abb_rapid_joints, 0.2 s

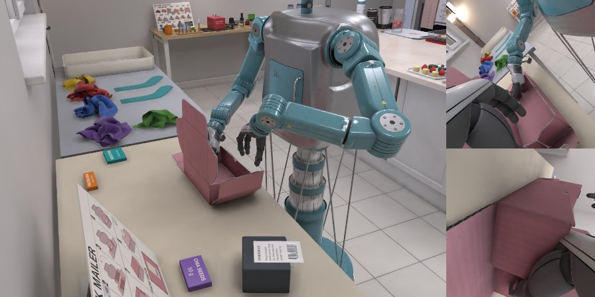R joints 4 34 -40 111 18 -22 -61, 431 -104 36, 84 0 -54, 1 100 1, 0, tips 11 37 124, 23 49 124, 5 50 124. L joints 36 57 -38 119 94 -70 -48, 364 186 172, 3 -10 -100, 0 100 -10, 52, tips 15 -14 124, 21 -80 125, 4 -81 125. Torso joints 356. Base. Camera 890 1106 718, -38 -81 -44, -90 44 -3
T_ROB_R: MoveAbsJ [4.0,33.8,-40.1,110.7,17.9,-21.9,-61.2], vmax, fine, tool0;
T_ROB_R: g_MoveTo 0.0;
T_ROB_R: Set_thumb [10.7,37.3,123.9];
T_ROB_R: Set_index [22.5,48.6,123.9];
T_ROB_R: Set_middle [4.7,50.3,123.7];
T_ROB_L: MoveAbsJ [36.0,57.5,-37.6,119.0,94.0,-70.0,-47.7], vmax, fine, tool0;
T_ROB_L: g_MoveTo 51.9;
T_ROB_L: Set_thumb [15.0,-13.5,124.2];
T_ROB_L: Set_index [21.2,-80.2,125.3];
T_ROB_L: Set_middle [3.7,-80.7,125.4];
Set_torso [355.8];
Set_base [0.0,0.0,0.0];

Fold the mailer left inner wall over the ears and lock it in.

T_ROB_R: MoveAbsJ [3.4,33.3,-40.4,108.7,16.8,-19.5,-62.2], vmax, fine, tool0;
T_ROB_R: Set_thumb [18.0,65.8,111.5];
T_ROB_R: Set_index [19.0,34.5,116.4];
T_ROB_R: Set_middle [4.5,45.0,120.3];
T_ROB_L: MoveAbsJ [27.7,62.2,-29.8,108.3,109.5,-66.6,-69.2], vmax, fine, tool0;
T_ROB_L: g_MoveTo 52.2;
T_ROB_L: Set_thumb [15.1,-13.3,124.1];
T_ROB_L: Set_index [21.2,-80.6,125.1];
T_ROB_L: Set_middle [4.3,-80.5,125.9];
